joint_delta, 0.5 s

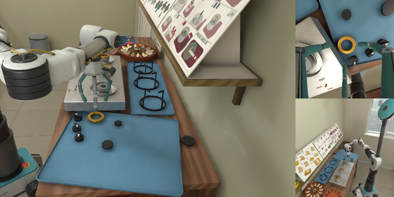R joints 76 95 -71 121 -89 89 29, 346 -403 87, 0 1 -100, -100 5 0, 86, tips 0 -49 199, 43 25 199, -43 25 199. Torso joints 305. Base. Camera -123 -1160 665, 61 59 -53, 72 -69 8

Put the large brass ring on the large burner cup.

R482518484501489469495501t500500500i500500500m500500500 B500500500
